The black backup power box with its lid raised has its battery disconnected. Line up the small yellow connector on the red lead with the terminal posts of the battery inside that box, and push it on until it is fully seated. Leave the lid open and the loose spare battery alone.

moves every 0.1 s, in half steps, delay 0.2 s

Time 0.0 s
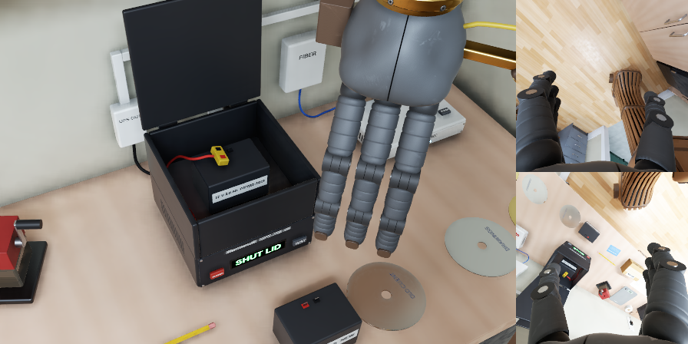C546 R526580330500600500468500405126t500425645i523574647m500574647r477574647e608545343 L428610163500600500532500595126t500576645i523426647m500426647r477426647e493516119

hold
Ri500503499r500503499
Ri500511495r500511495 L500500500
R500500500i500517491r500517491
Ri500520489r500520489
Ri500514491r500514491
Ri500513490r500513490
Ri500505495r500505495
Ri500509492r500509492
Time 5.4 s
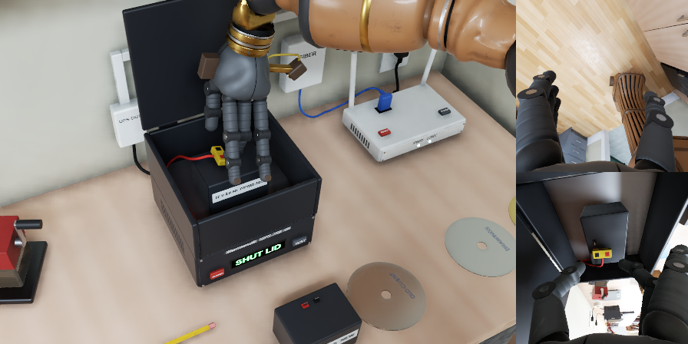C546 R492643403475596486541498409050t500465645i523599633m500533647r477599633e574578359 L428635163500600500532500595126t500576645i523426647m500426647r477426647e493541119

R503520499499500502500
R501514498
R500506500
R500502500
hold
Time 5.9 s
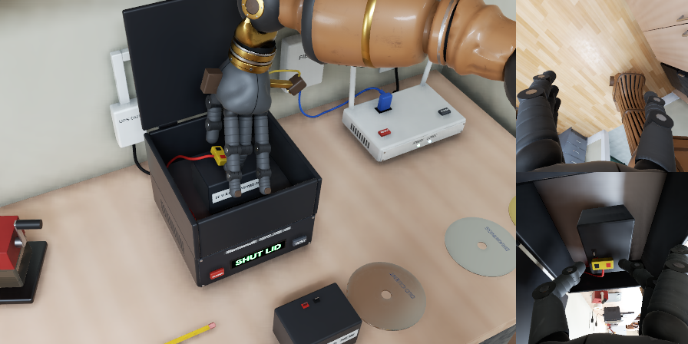C546 R492648403474596486541498409050t500465645i523599633m500533647r477599633e575581360 L428635163500600500532500595126t500576645i523426647m500426647r477426647e493541119

hold
Rt500508500m500491500
Rt500512500m500488500
Rt500512500m500487500
Rt500512500m500489500
Rt500501500m500498500
Rt500503498i500503497m500493497r500503497
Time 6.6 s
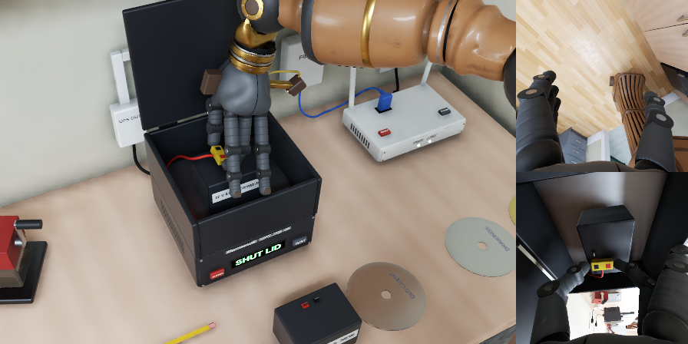C546 R492648403474596486541498409031t500475645i523599633m500523648r477599633e575581360 L428635163500600500532500595126t500576645i523426647m500426647r477426647e493541119

Rt500506497i500500499m500487495r500500499
Rt500510497i500497503m500484494r500497503
Rt500510497i500495504r500495504
Rt500511497i500495504r500495504
Ri500495504r500495503
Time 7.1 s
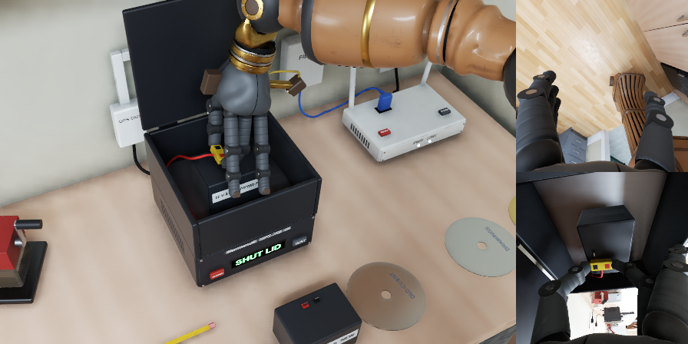C546 R492648403474596486541498409029t500475645i523595636m500521646r477594636e575581360 L428635163500600500532500595126t500576645i523426647m500426647r477426647e493541119

Rr500496503
hold
R500496500t500510497i500495503r500495503
R500490500r500498501
R500484500500506500500
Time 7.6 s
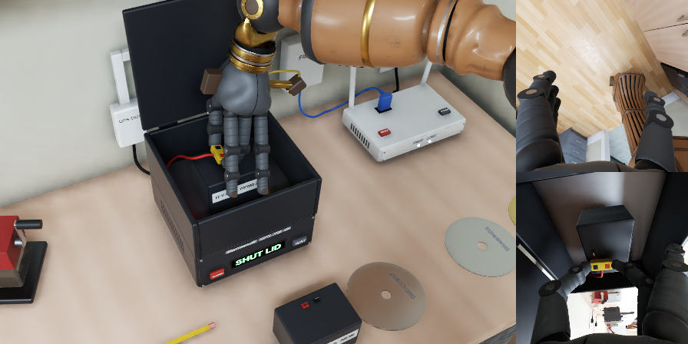C546 R492648403474596486541497409029t500475645i523592638m500521646r477589640e575581360 L428635163500600500532500595126t500576645i523426647m500426647r477426647e493541119

R500484500499516497500i500495503r500498501
R500488500498526495500i500494503r500496502
R501492498496532494500
R501492498496534494500 L503498499
R503494499496534494500i500496502r500496502
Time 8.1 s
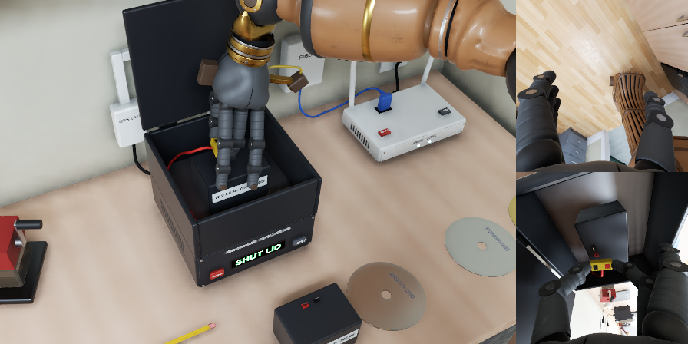C546 R491645403475596489524495403029t500475645i523583643m500521646r477584642e576580360 L428636162500600500532500595126t500576645i523426647m500426647r477426647e493541119

R502496501496534494500i500495502
R499496502497534492500
R499494502497534492500
R502494501496534494500r500498501
R503494499498534495500
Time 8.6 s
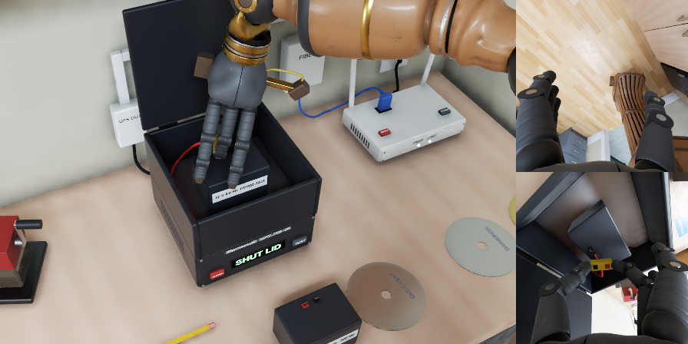C546 R492643403479598493490491401029t500475645i523578645m500521646r477581644e575577359 L428635163500600500532500595126t500576645i523426647m500426647r477426647e493541120

R502496501498532495500
R499496502496532494500
R499496502497534492500
R499496502497534492500
R501496503496534494500
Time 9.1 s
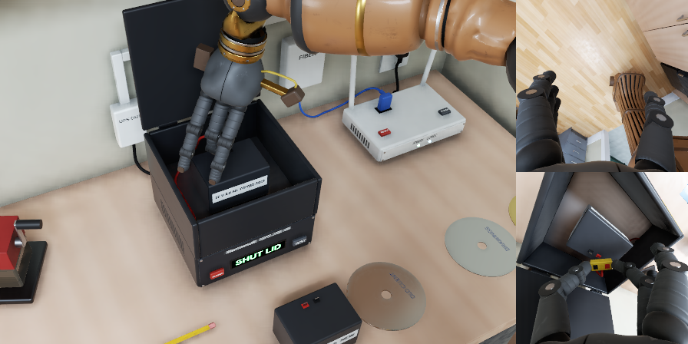C546 R492642404484599497458490410029t500475645i523578645m500521646r477580645e572574358 L428635163500600500532500595126t500576645i523426647m500426647r477426647e493541119

R503498504496534494500
R503500504496534494500
R503500504496534494500
R503500504497534492500
R501500503499534493500
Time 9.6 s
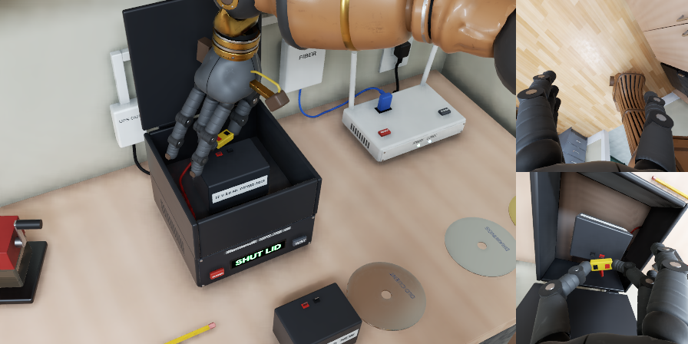C546 R493642405489599498430491429029t500475645i523578645m500521646r477579645e568571357 L428635163500600500532500595126t500576645i523426647m500426647r477426647e493541119

R501500503498532495500
R501500503498530495500
R503500504498526495500
R501500503497516496500
R500500500
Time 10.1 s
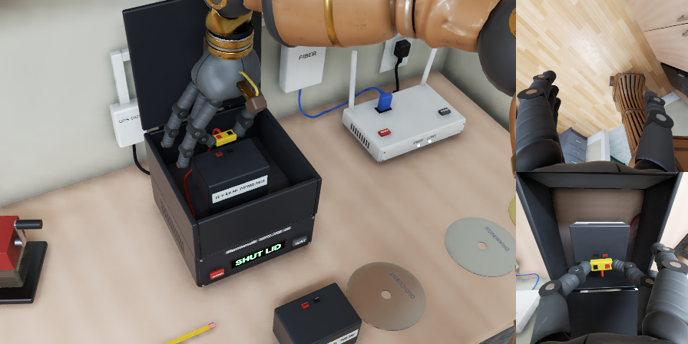C546 R493642406495600498412495453029t500475645i523578645m500521646r477579645e563569356 L428635163500600500532500595126t500576645i523426647m500426647r477426647e493541119

hold
R503498499
R498498499500500500500
hold
hold
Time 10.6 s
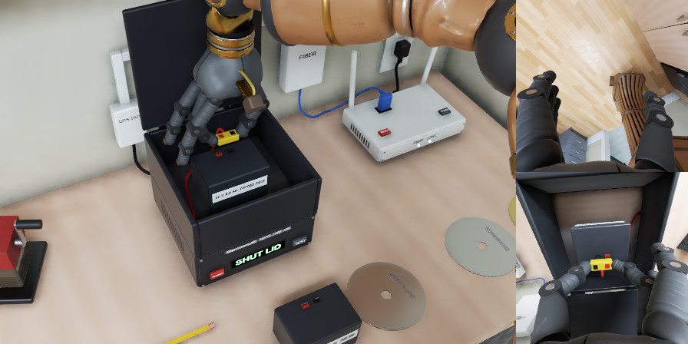C546 R493642406496600498411495456029t500475645i523578645m500521646r477579645e563569356 L428635163500600500532500595126t500576645i523426647m500426647r477426647e493541119

R500500500
R502500501
hold
hold
hold
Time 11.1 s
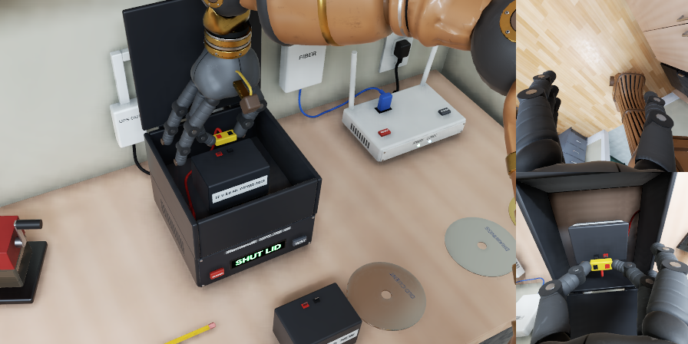C546 R493643406496600498411495455029t500475645i523578645m500521646r477579645e562569356 L428635163500600500532500595126t500576645i523426647m500426647r477426647e493541119

hold
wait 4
R503510499500502500500
R503518499
R502518501
R500516500
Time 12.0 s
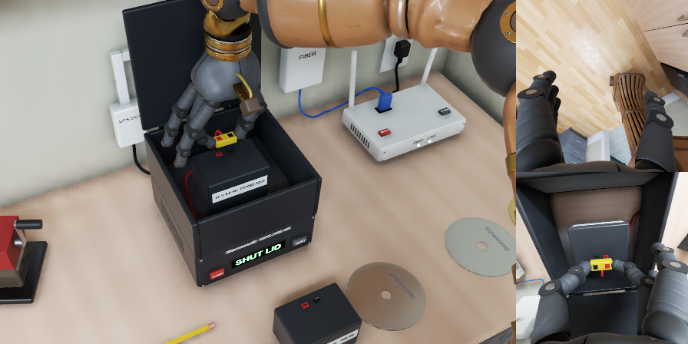C546 R493645406496600498410495456029t500475645i523578645m500521646r477579645e563570356 L428635163500600500532500595126t500576645i523426647m500426647r477426647e493541119

R501514498
R501510498
R500510500
R500510500
R500508500
